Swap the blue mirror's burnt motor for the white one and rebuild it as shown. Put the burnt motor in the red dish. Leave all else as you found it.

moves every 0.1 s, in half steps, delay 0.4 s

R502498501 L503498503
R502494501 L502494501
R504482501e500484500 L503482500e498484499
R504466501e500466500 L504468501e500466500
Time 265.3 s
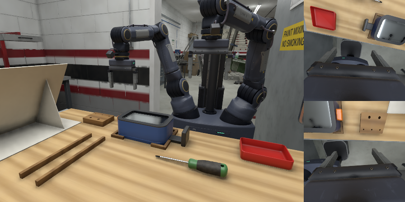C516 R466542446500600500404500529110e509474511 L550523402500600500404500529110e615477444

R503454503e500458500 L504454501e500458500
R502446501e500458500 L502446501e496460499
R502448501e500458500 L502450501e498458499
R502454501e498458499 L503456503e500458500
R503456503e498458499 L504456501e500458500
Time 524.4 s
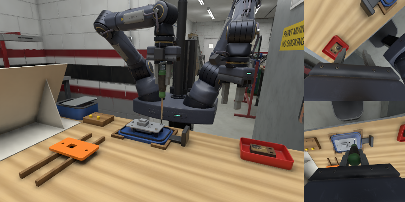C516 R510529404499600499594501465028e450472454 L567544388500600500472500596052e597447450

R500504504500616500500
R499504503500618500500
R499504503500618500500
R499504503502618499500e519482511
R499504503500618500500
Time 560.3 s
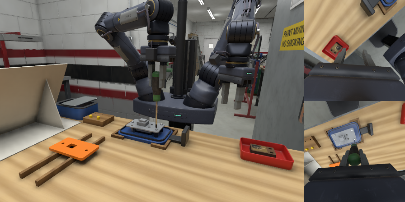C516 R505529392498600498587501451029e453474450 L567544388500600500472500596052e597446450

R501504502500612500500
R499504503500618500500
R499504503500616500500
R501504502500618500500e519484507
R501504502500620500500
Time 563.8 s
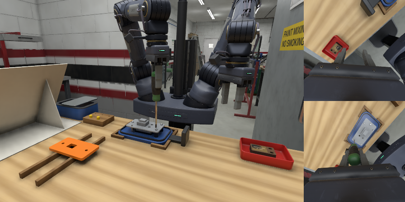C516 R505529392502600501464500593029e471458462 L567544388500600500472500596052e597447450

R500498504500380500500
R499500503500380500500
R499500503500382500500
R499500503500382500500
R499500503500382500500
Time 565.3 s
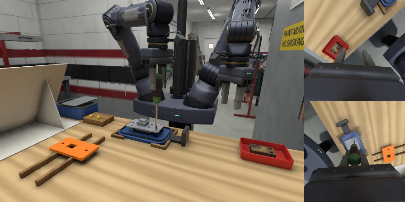C516 R504531392499600502427501432028e460466455 L567544388500600500472500596052e597447450

R498504501498620501500
R498504501498620501500
R498504501498614501500
R498504501498572501500
R498504501498530501500
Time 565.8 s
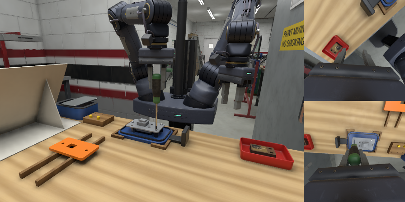C516 R505531392501600502406500534028e465462458 L567544388500600500472500596052e597447450

hold
hold
R498466501498494501500 L468494513485524505500
R496436502498480501500 L438490523467550509500
R488442512498454501500e485496509 L425488529460560508500
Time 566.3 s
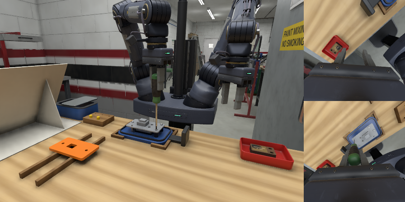C516 R505531392502600501446500584028e469459460 L567544388500600500472500596052e597447450

R475476516498432501500 L425488529458558504500
R466492516500424500500 L423488525456556501500
R466494518500420500500 L422486528454556497500
R468494517500420500500 L425486529453556494500
R468494517501422502500 L427484528451554490500
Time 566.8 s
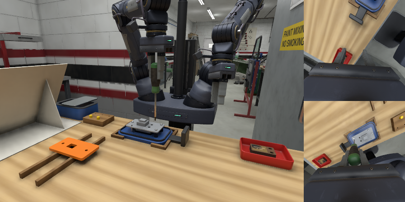C516 R503521393501600501427500569028e468458462 L555543392491597478505522597052e604447456

R470494516501422502500 L427484528451550485500
R470494516500422500500 L427484528449546482500
R468494517500420500500 L425484529448544478500
R468494517500420500500e467508514 L425484529445542477500
R471494518500420500500 L427482528443538474500
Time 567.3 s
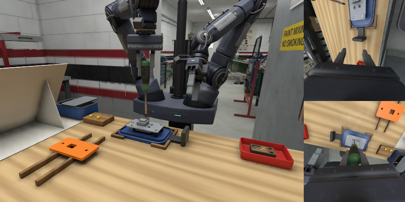C516 R494520397500600501400500502029e460458466 L535539399477581447552557564052e608448458

R468494517501420502500 L425480529442536472500e377488492
R468494517501422502500 L426480531443530469500
R472494515501426502500 L427480532440526466500
R483496510500454500500 L429482533440522466500
R495498504500484500500 L431480532442518466500
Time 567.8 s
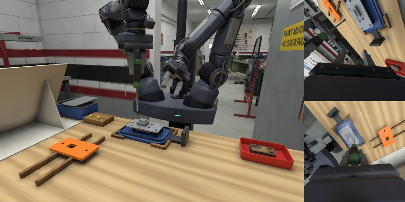C516 R486519401499600501425500433029e452459470 L515535406467555423581559507052e589445451

L431480532440512462500
L433482527441508464500
L447490490463504478500
L463498449488502493500
R504498500 L475502432
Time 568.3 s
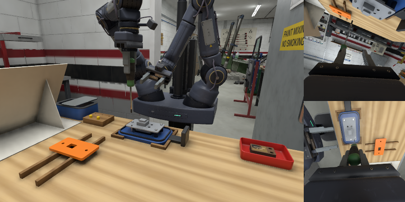C516 R481518403498600501460500408028e448460473 L495530415461520410591521465052e553447457

L479502437
L483502455
L490502469500500500460
L498500486500500500460
L503498496501500502460
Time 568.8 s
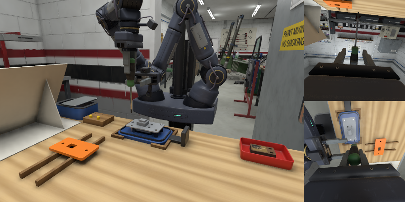C516 R481518403498600501460500408028e448460473 L482529407460505408592500460052e536454459

hold
L503498501500500500460
L501498502500500500472
hold
hold
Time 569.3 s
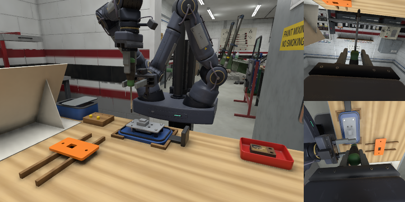C516 R481518403498600501460500408028e448459473 L480529401460505408592500460035e535455455

hold
hold
R503498501499500498523
hold
R503498501500500500500
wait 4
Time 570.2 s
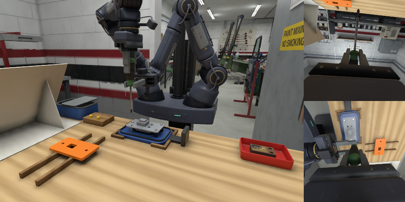C516 R481518403498600501460500408028e448459473 L480529401461505408592500461026e535455455

hold
R504482503
R504452503
R503430501 L515504489514498507500
R501422502 L534516464541496516500
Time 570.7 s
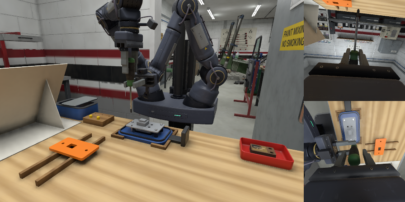C516 R481518403498600501460500408051e448460473 L480529401460505408592500460026e535455455

R503442501 L550524446558492524500
R504472500 L557526442565488525500
R503494501 L558524444565484525500
L557524447564478523500
L558524449562474519500
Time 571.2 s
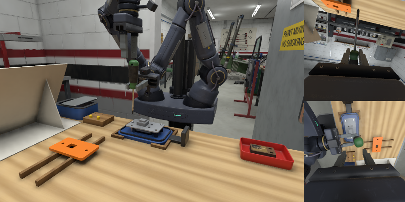C516 R481504403498600501460500408051e450458473 L484532396462519410592515464026e541452451

L556522449561470518500
L554520450559468517500
L550518452554466512500e545514459
L553520453554462508500e541522445
L557520453556458507500
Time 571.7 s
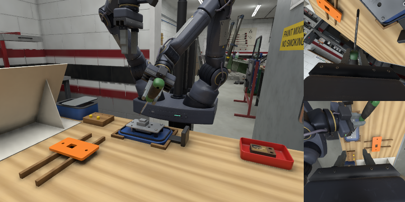C516 R481502403498600501460500408051e451458473 L500539380470562427589546502026e568447441

L556520454555456503500
L556518454553456499500
L555518457551454496500
L555518457549450492500
L547530464541458489500
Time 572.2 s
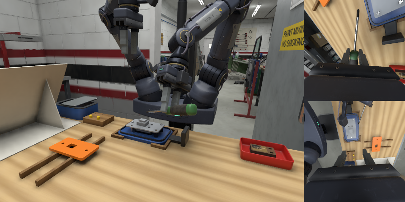C516 R481502403498600501460500408051e451458473 L514544366483589458574540555026e579451431

L535552475527472492500
L518574487513486494500
L506590495
L500592500499498498500
L501582502
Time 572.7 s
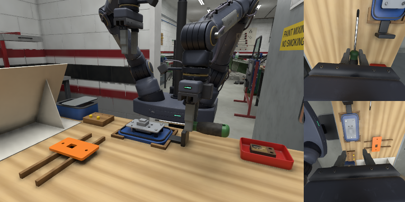C516 R481502403498600501460500408051e451458473 L528552355498600497545504589026e576461414

L501560502
L501540502
L499520503
L499506503
hold
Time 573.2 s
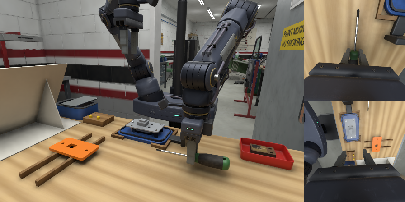C516 R481502403498600501460500408051e451458473 L529574353500600500541500591026e571471404

hold
L500502504501500502512
hold
hold
hold
R498500505500500500474 L501494502
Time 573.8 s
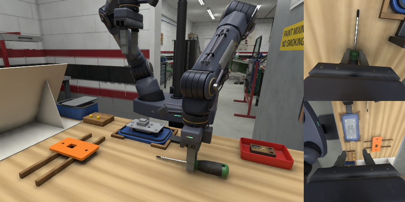C516 R481502403498600501460500408051e451458473 L529578353500600500541500591026e570474403

R479526517500506500500 L501458502
R458556529499514498500 L501416502500500500514
R445572537497518499500 L503396507
R443572538497518499500 L514406516499496498500
R444572535500518500500e472500540 L532432531500484500500
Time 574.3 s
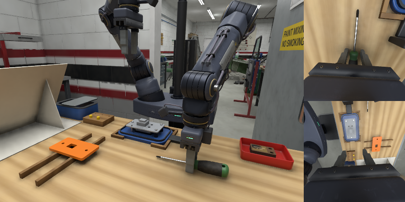C516 R481502403498600501460500408051e451458473 L529578353499600500541500591038e570474403

R444574535500518500500 L552454549500470500500
R446572535500516500500 L565470558502464499500
R445572537500518500500 L570474564502462499500
R446572535499518498500 L570478564500462500500
R446572535499516498500 L567478563500464500500
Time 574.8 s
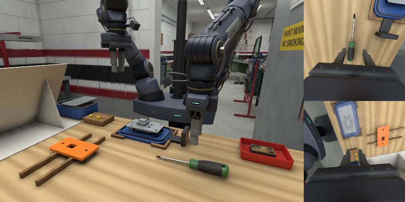C516 R467520411499600501447500415025e444456486 L532556357499600499536501593052e577463412

R446572535498516501500 L567478563502464499500
R447572534498518501500 L570476564502464499500
R453570531500516500500 L571476566502464499500
R465564525500512500500 L567478561500466500500
R480556514 L542486538500478500500
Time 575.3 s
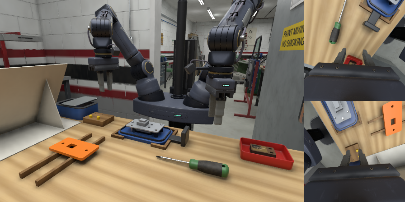C516 R452541420500600501434500425025e440457493 L550550373499600499502501600052e589452430

R494550505 L516494515
R498532501 L501500502502498499500
R503510501
L502498504
hold
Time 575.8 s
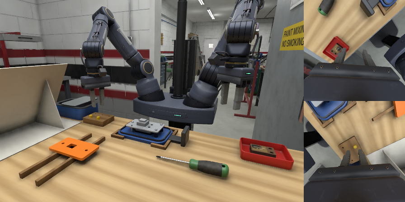C516 R441559427500600500425500434025e436460494 L567544388499600499472501596052e600448449

hold
hold
hold
hold
hold
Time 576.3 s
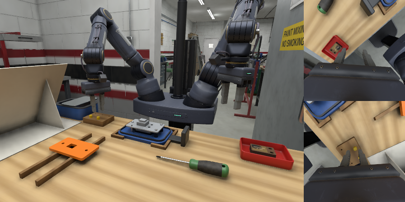C516 R441563427500600500425500433025e435461492 L567544389500600500471500596052e600448449

hold
R498522501
R496544500
R498544501499502498500
R501532502
R501516502500500500500
R501506502
R501500502
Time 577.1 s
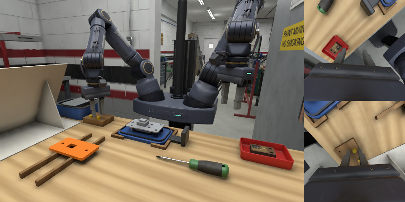C516 R441569427500600500425500434025e433463489 L567544388500600500471500596052e600448449

R501498502500500500474
hold
hold
hold
hold
hold
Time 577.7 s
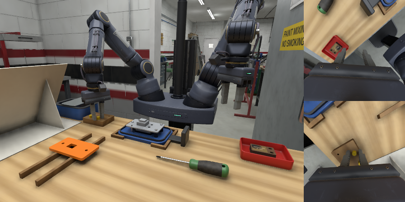C516 R441573427500600500425500434025e432465487 L567544388500600500471500596052e600448449

hold
hold
R501468502e504492518
R501436502
R499420503 L501498502
R504426500
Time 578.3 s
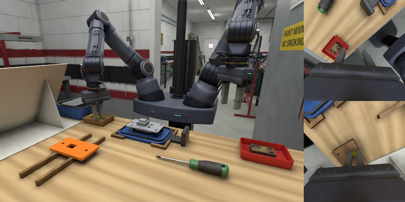C516 R441573427500600500425500434012e432465487 L567544388500600500471500596052e600448449

R525440493500496500500
R550458483500492500500
R576478473500488500500
R595492466500484500500
R605500464500482500500
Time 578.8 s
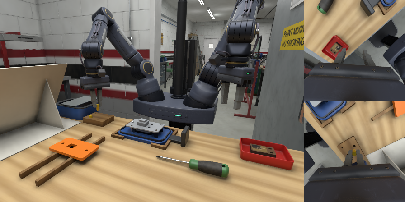C516 R441556426500600500425500434012e436460494 L567544388500600500471500596052e600448449

R605500464500484500500
R603500465500484500500e514518431
R600498464500482500500
R604498462499482498500
R600500464499484498500
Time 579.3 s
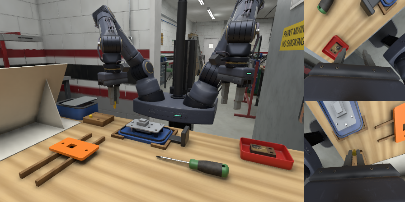C516 R465553418500600500435500424012e439459486 L567544388500600500471500596052e600448449

R597504467497484499500
R582510472498486501500
R548528484500492500500
R518542496
R501530502
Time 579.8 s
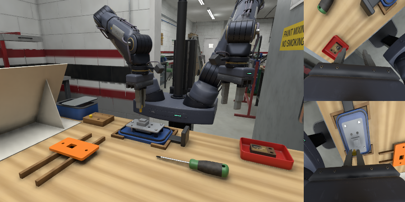C516 R492553407500600501447500415012e447464467 L567544388500600500471500596052e600448449

R499512503
hold
hold
hold
hold
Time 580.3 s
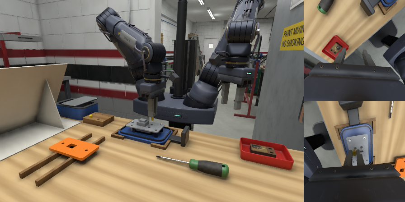C516 R501560404500600500452500412012e453468456 L567544388500600500471500596052e600448449

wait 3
R497510499
R495524498
R495528498497500499500
R498526501e494514487
R499524503
R499524503
hold
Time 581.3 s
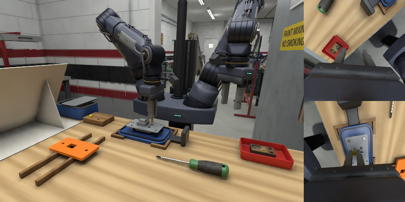C516 R501562404500600500452500412012e453470455 L567544388500600500471500596052e600448449

R501504502
hold
hold
R499500503500500500512
hold
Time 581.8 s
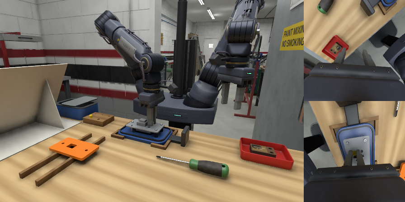C516 R501569404500600499452500412012e452472453 L567544388500600500471500596052e600448449

hold
hold
R499490503
R499456503
R495422503500504500500
R473432513500526500500
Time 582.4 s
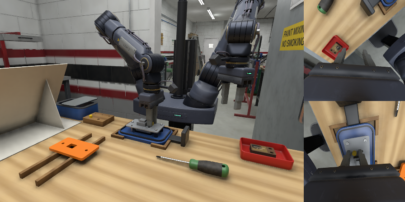C516 R501569404500600499452500412024e452472453 L567544388500600500471500596052e600448449

R449464524500550500500
R431486528500564500500
R426494531500570500500
R424498531502572499500
R422500532502574499500e482484551
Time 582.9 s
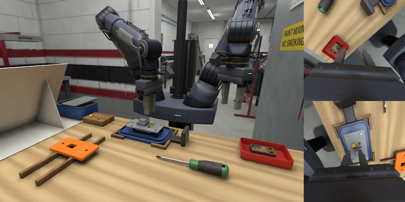C516 R497556405500600499441499419024e451467459 L567544388500600500471500596052e600448449

R422500532500574500500e485486549
R422498532500574500500
R422498532500574500500
R424500531500572500500
R424500531501572502500
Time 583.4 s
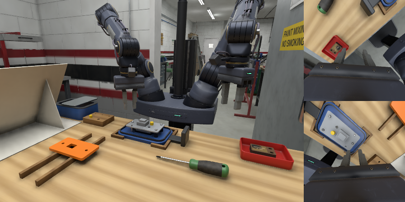C516 R476555413500600500404500474024e446460474 L567544388500600500471500596052e600448449

R422498532501574502500
R424498531500572500500
R424498531500572500500
R424498531500572500500
R426500531500570500500
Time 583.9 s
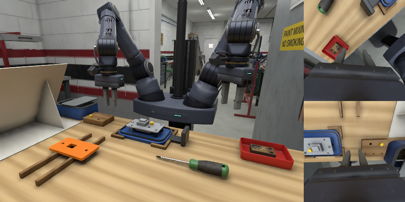C516 R455555421500600500409500541024e445456486 L567544388500600500471500596052e600448449

R436508528500562500500
R450518521501550502500
R473532513501528502500
R492542506500510500500
R499530503
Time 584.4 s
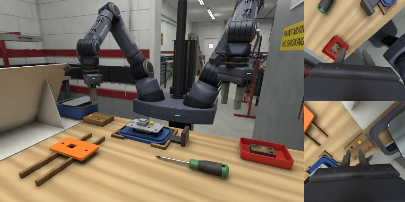C516 R435556429500600500455500589024e445454494 L567544388500600500471500596052e600448449

R501510502
hold
hold
hold
hold
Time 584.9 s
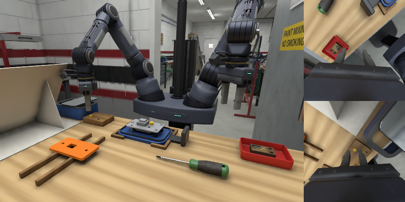C516 R430563431500600500472500596024e443456491 L567544388500600500471500596052e600448449

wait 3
R499520503
R498542501498498501500
R498544501e481518478
R501532502500500500500e483516484
R501518502
hold
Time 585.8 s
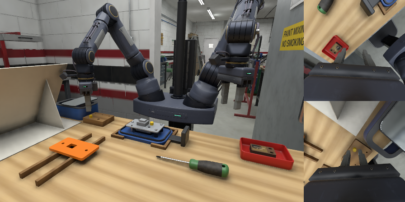C516 R430565431500600500472500596024e442456490 L567544388500600500471500596052e600448449

hold
R501498502500500500476
hold
hold
hold
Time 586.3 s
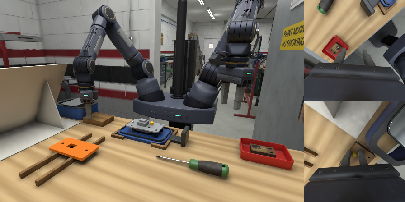C516 R429573431500600500471500596024e439459486 L567544388500600500471500596052e600448449

hold
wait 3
R501466502
R501434502
R501418502
R504424500500498500500
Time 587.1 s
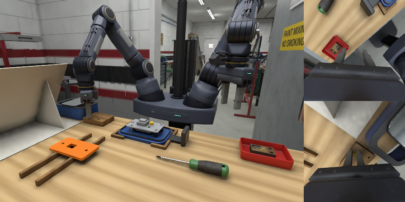C516 R429573431500600500471500596012e439459486 L567544388500600500471500596052e600448449

R526442490500482500500
R551462476500464500500
R576480464500446500500
R594494456500436500500
R600500455500430500500
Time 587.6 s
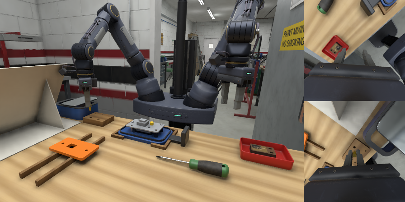C516 R430557431500600500471500596012e444454494 L567544388500600500471500596052e600448449

R601500452500428500500
R598498454500430500500
R602498454500428500500
R601498452500428500500e507524435
R599500453499430498500
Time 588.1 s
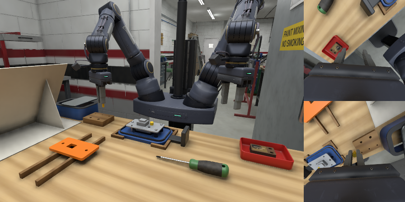C516 R450553421500600500428500569012e446454489 L567544388500600500471500596052e600448449

R599500453499430498500
R597500457500432500500
R593504458500434500500
R578510463500442500500
R550528479499464498500
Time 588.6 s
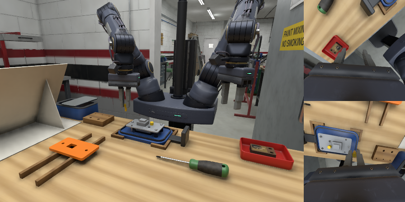C516 R477553408500600500400500510012e449460472 L567544388500600500471500596052e600448449

R517542494
R503530501
R499510503
hold
hold
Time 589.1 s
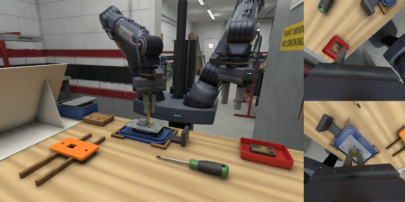C516 R499556397500600501410500457012e456467456 L567544388500600500471500596052e600448449

hold
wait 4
R496512502498498501500
R496526500
R496528502
R499524503
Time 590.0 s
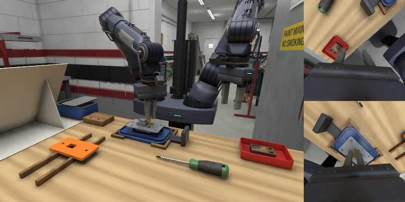C516 R499560397500600500410500457012e456468454 L567544388500600500471500596052e600448449

R499524503e494514487
R499522503
R499514503
hold
R499500503
